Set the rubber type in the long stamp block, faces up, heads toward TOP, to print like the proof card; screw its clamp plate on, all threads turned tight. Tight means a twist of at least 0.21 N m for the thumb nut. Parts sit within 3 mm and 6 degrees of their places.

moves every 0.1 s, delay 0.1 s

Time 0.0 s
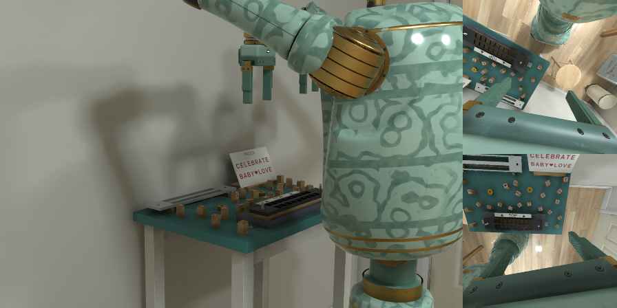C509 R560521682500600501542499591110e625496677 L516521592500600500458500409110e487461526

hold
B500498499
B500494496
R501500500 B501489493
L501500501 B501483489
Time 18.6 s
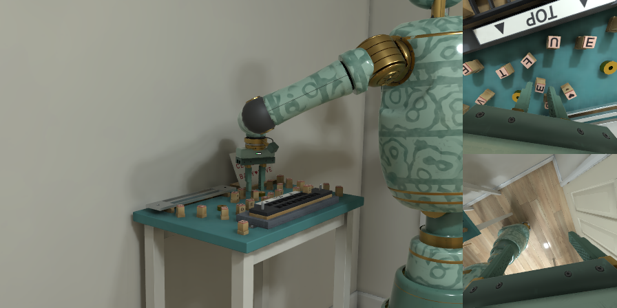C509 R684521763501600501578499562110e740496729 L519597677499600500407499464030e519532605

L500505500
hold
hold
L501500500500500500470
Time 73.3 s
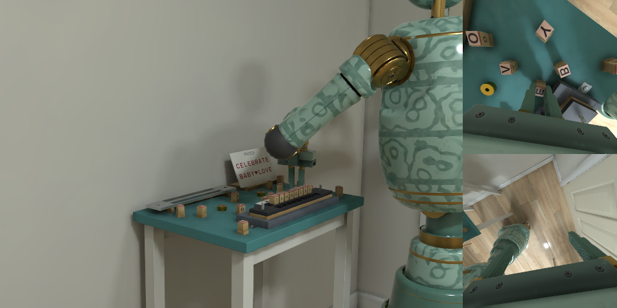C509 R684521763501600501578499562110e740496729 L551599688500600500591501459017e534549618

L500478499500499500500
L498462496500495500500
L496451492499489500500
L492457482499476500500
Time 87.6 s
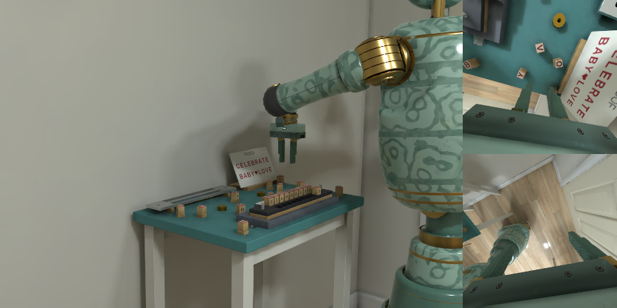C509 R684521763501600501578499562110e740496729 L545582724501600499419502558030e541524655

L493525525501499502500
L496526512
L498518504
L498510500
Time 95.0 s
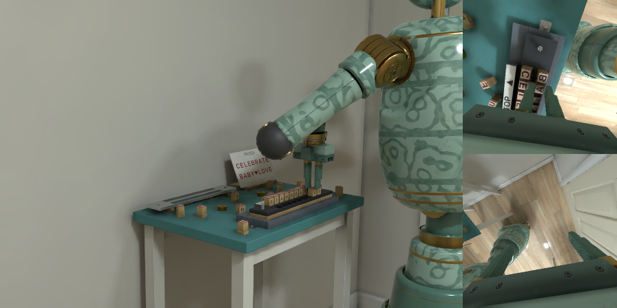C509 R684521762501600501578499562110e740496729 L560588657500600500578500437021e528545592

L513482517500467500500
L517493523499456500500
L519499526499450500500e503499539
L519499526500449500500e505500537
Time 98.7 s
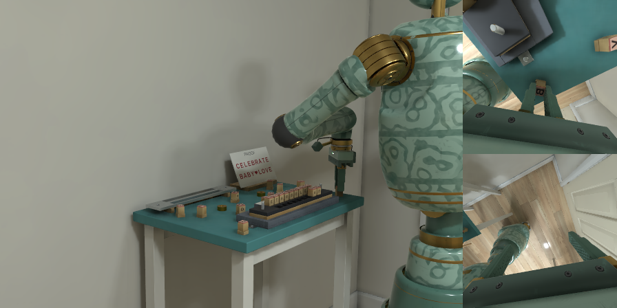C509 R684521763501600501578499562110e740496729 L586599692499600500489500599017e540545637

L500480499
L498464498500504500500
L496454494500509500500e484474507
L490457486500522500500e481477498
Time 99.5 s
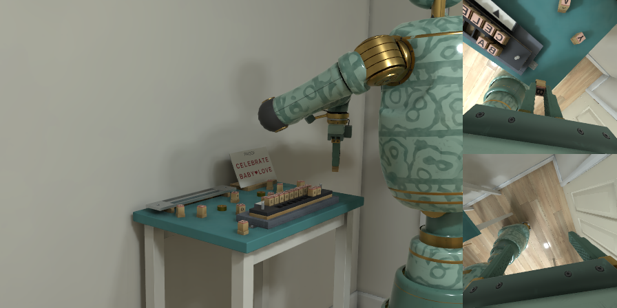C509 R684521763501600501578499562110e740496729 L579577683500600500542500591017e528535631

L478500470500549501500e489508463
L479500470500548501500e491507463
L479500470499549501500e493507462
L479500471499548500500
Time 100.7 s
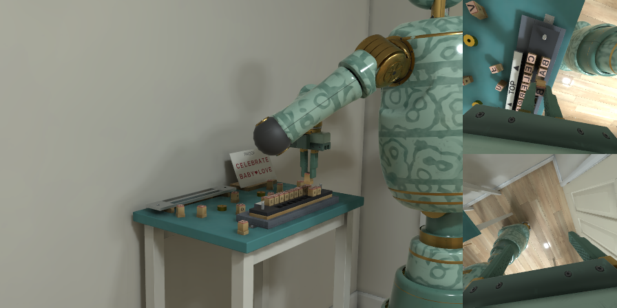C509 R684521762501600501578499562110e740496729 L555583651500600500577500436017e528544586

L500512500
L500505500500500500500
hold
hold
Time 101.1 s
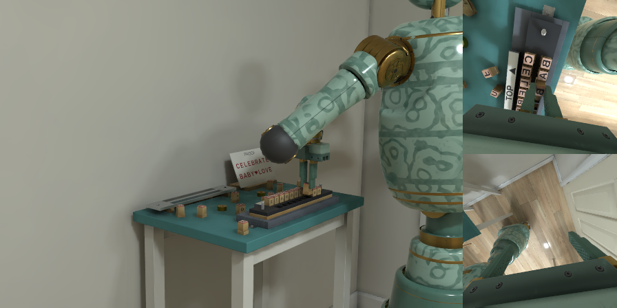C509 R684521762501600501578499562110e740496729 L555587651499600500576501435017e529546585

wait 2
L500501500
L500503500
L501505500
L500506500
L500506499
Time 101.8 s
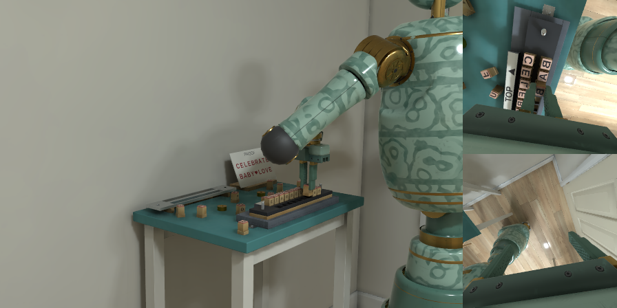C509 R684521762501600501578499562110e740496729 L556589652499600500576501435017e530547585

L500505499
L500505500
L500505500
L500504500
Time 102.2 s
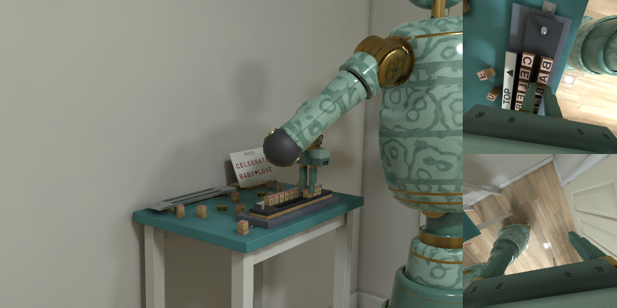C509 R684521762501600501578499562110e740496729 L555591651499600500576500435017e532548584

L500500500500500500510
L500500500500500500504
hold
hold
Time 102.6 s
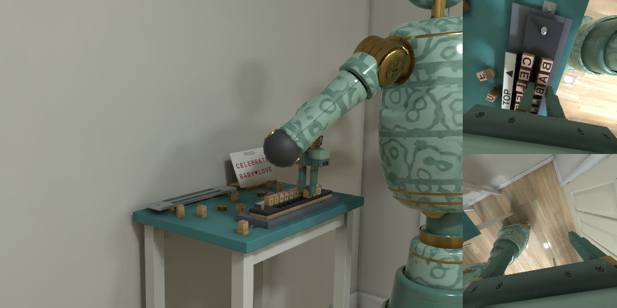C509 R684521763501600501578499562110e740497729 L555592652499600500576500435021e531548584

hold
hold
L500499500
L500495499
L500492499
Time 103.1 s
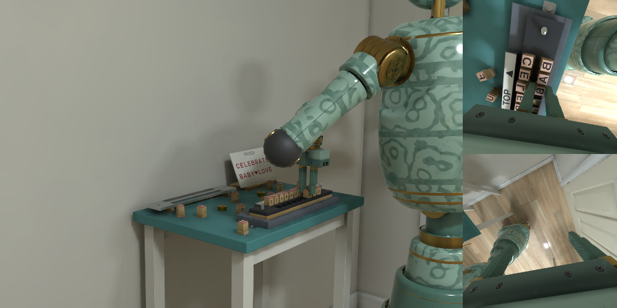C509 R684521762501600501578499562110e740496729 L555591652499600500576501435021e531548584

L500491500
L500491500
L500493500
L500496499
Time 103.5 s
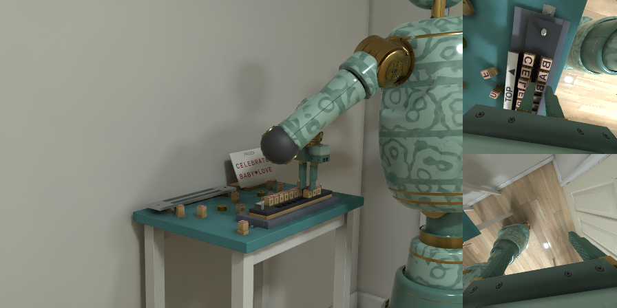C509 R684521763501600501578499562110e740496729 L555588652499600500576501435021e529546585

hold
L500499500
hold
hold
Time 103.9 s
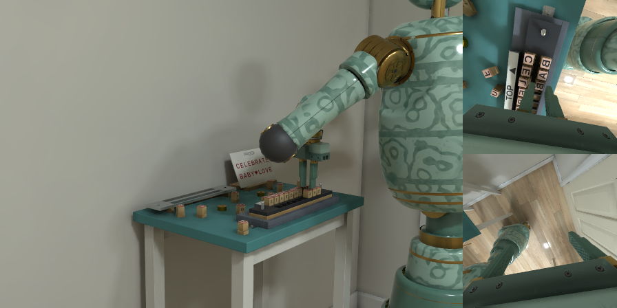C509 R684521762501600501578499562110e740496729 L555587652499600500576501436021e529545586

hold
L494500504
L487500511
L476500520
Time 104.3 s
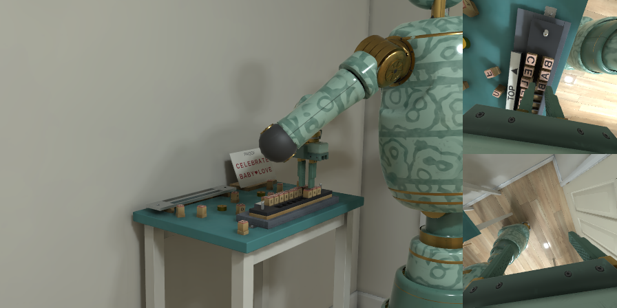C509 R684521762501600501578499562110e740496729 L554587653499600500576501435021e529545586

L469500526e499503517
L473504522
L484508513
L494508505
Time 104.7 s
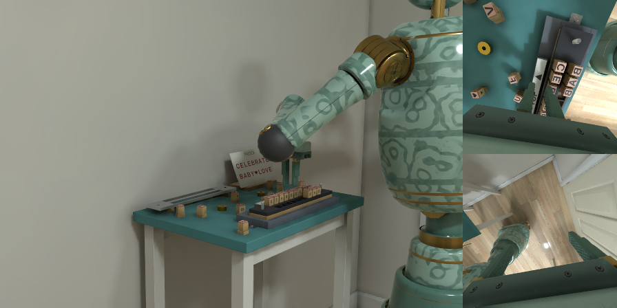C509 R684521763501600501578499562110e740497729 L543588662500600500576500436021e528546592

L500506500
L502503498
L502501498
L502500498
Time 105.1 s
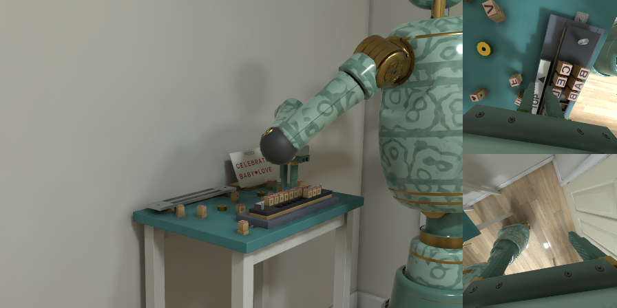C509 R684521762501600501578499562110e740497729 L543591662499600500576500435021e530548592

L502500498
hold
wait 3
L501499499
L502499499500500499500
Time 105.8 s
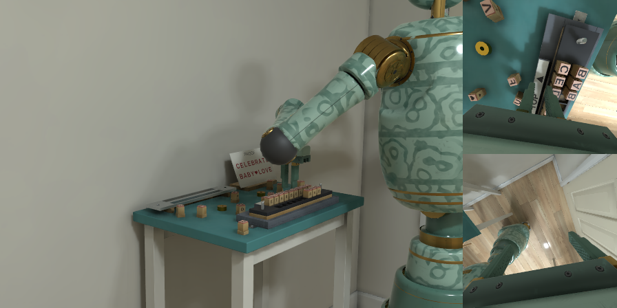C509 R684521762501600501578499562110e740497729 L543591662499600500576501435021e530548591

L502500498
hold
L501500499
hold
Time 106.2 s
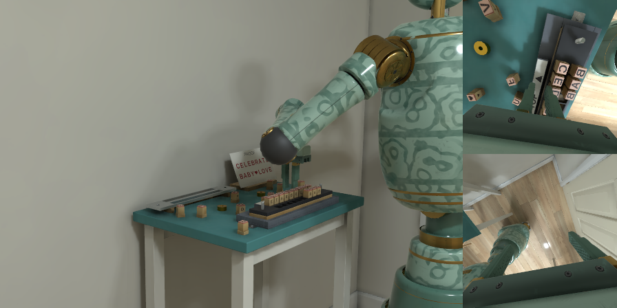C509 R684521763501600501578499562110e740497729 L544591661500600500576500436021e530548591

hold
hold
hold
L498491502
L496483504500499501500
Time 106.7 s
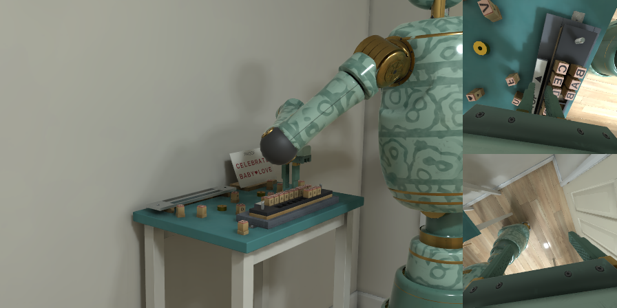C509 R684521762501600501578499562110e740497729 L544590661500600500576500435021e529547591

L496478508500492501500
L498479513500483500509
L502486520500470500500
L506495525500459500500e498496527
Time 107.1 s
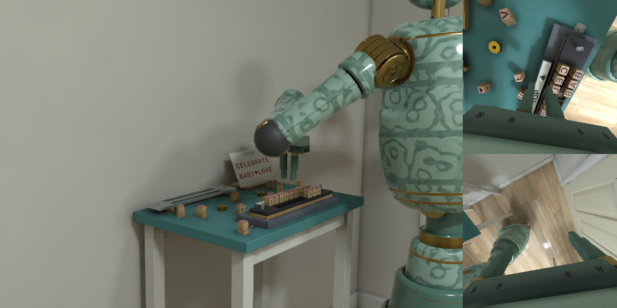C509 R684521762501600501578499562110e740497729 L543583664499600500583501445028e526543596

L509499527500453500500e501499529
L509499527501451500500e501498529
L509500527501451500500e501496529
L509500528500451500500e502495529
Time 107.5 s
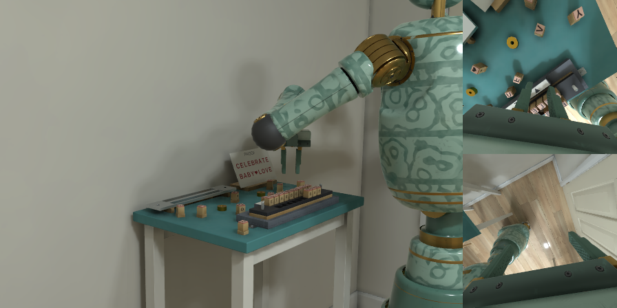C509 R684521762501600501578499562110e740497729 L546582677499600500599501514030e525541610

L510499527500451500500e503495528
L510499527501451500500
L509500528501451500500
L509500527501451500500
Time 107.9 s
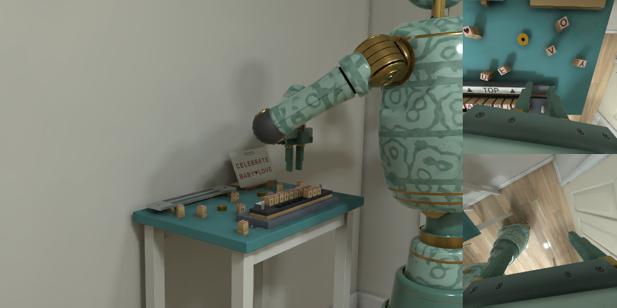C509 R684521763501600501578499562110e740496729 L550582688499600500567501574030e527538622

L510499527500451500500
L509499527500451500500e509494526
L509499528501451500500e511495526
L509500527501452500500e511495524
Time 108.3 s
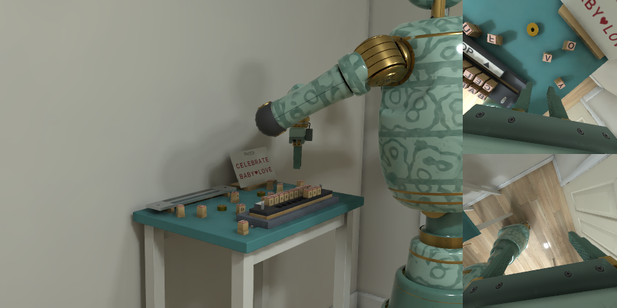C509 R684521763501600501578499562110e740496729 L554582700499600499502501600030e530535634

L509504526501453500500e512496523
L508510523500458500500e514500520
L506519516500470500500
L504525508501484500500
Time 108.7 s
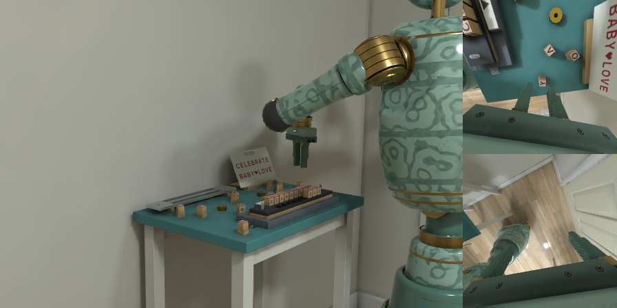C509 R684521763501600501578499562110e740496729 L557585710499600499443500582030e536535642

L502522502501494500500
L500513500
hold
L500501500
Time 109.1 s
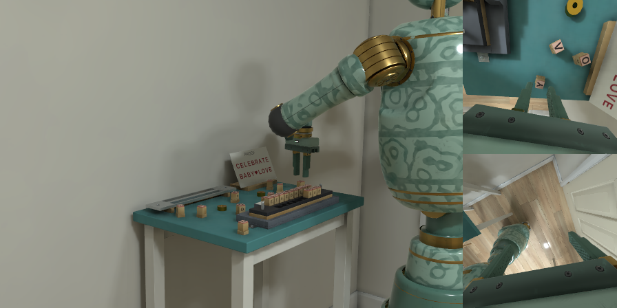C509 R684521762501600501578499562110e740496729 L558592711499600500435500576030e538538642

hold
L500500499
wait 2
L500505500
L500511500
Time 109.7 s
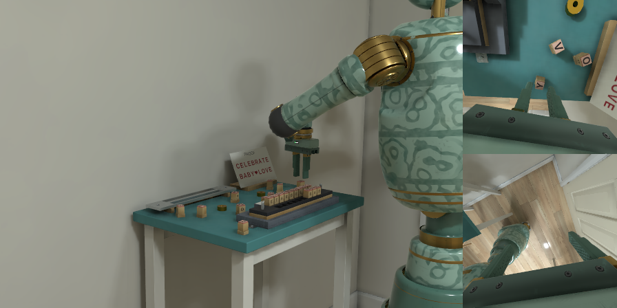C509 R684521763501600501578499562110e740496729 L558593711499600500436500577030e538538642

L500513499
L500512499
L500508500
L501505500
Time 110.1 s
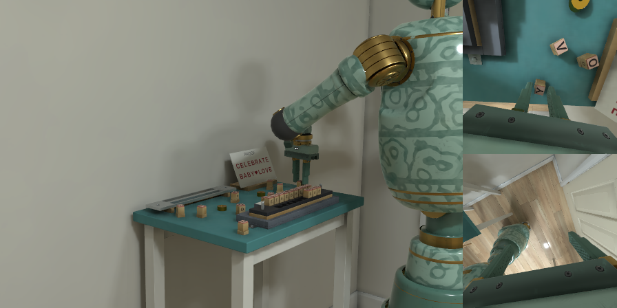C509 R684521762501600501578499562110e740496729 L558598711499600500436500577030e540541641

hold
L500501499
hold
L500500499500500500470
hold
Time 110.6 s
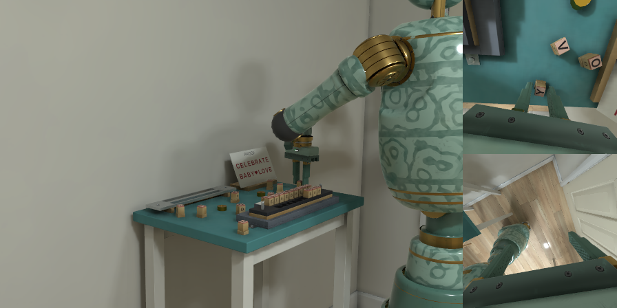C509 R684521763501600501578499562110e740496729 L558599711499600500436500577030e540541641

L500499500
hold
hold
hold
L500490499
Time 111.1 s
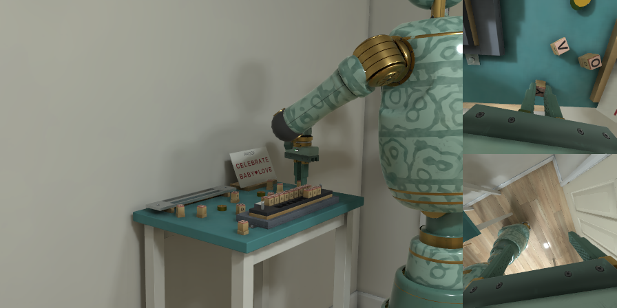C509 R684521763501600501578499562110e740496729 L558599711499600500436500577017e540541641

L500478499
L500460496500505500500
L499450490500512500500
L498456479500526500500
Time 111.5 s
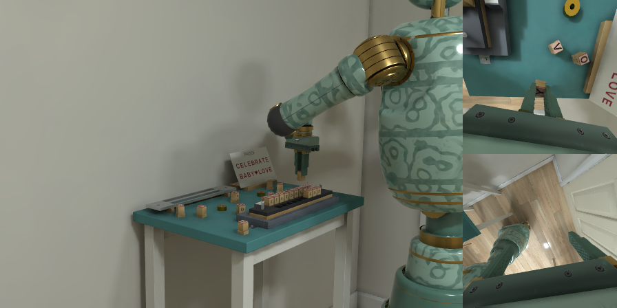C509 R684521763501600501578499562110e740496729 L558587710499600501440499580017e537538641

L497472469499540500500
L497486464499548500500e484502473
L496495461499551500500e488508469
L497500461499551500500e490510467
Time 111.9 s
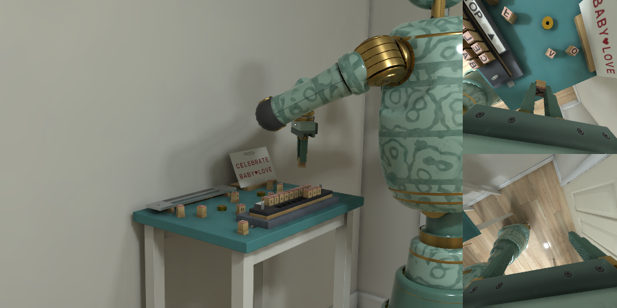C509 R684521763501600501578499562110e740496729 L557577696499600501501499600017e528534630

L496500461499552500500e491509466
L497500461499551500500e493509466
L496500460499552500500e494509464
L496500460499552500500e496508464
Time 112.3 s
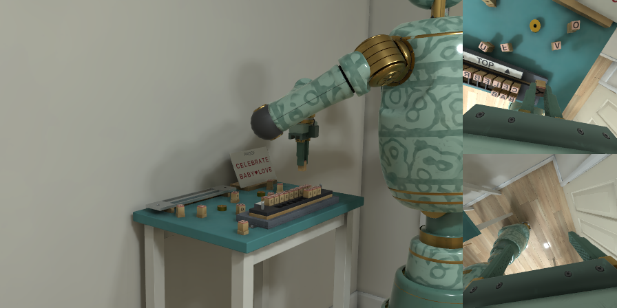C509 R684521763501600501578499562110e740496729 L555577682499600501560500580017e525537620

L496501461499552500500
L497500461500551500500
L497500461500550500500
L496500461500551500500e503505461
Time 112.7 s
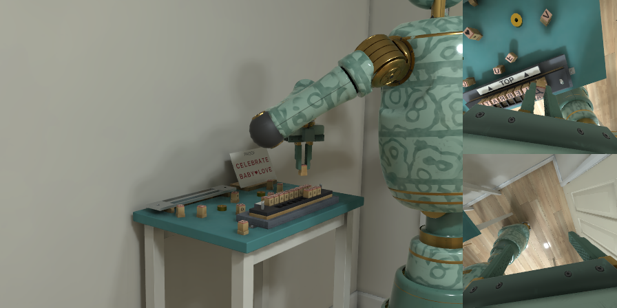C509 R684521763501600501578499562110e740496729 L554577666500600501598500518017e524540604

L496501462499551500500e506506461
L497504465499547500500e509505462
L497508469499541501500e512506464
L498518479500527501500e516512472
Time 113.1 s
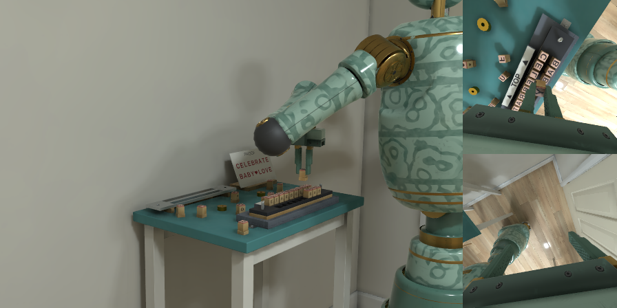C509 R684521763501600501578499562110e740496729 L552578651500600500587500451017e526542588

L499525490500513500500e518518482
L500522497e515515491
L500514500500501500500e510510496
L500506500e505504499
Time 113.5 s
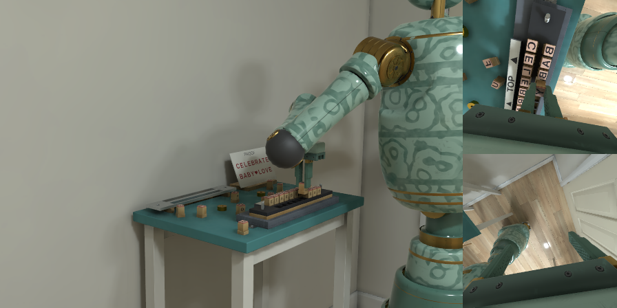C509 R684521763501600501578499562110e740497729 L552587647500600500577500436017e533548579

Le502501500
hold
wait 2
L500501500
L500503500
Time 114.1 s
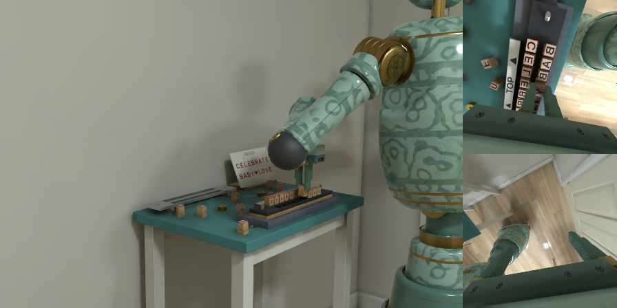C509 R684521762501600501578499562110e740496729 L552588647500600500577500436017e534549579

L501504500
L501505500
L500506499
L500506499
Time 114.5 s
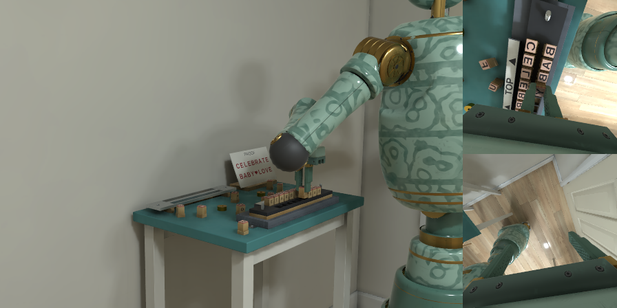C509 R684521762501600501578499562110e740496729 L552589647500600500577500436017e535550578

L500505500
L500505500
hold
L500501500500500500510
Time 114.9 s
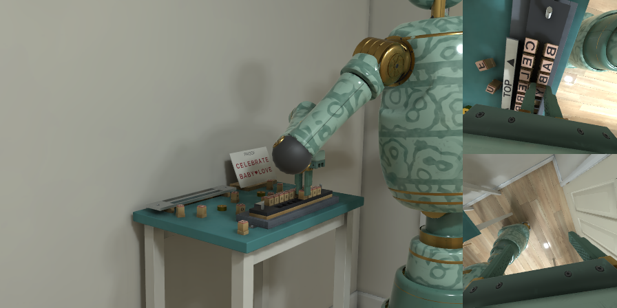C509 R684521762501600501578499562110e740496729 L552592647500600500577500436017e536551578

L500500500500501501504
hold
L500500500500500500500
hold
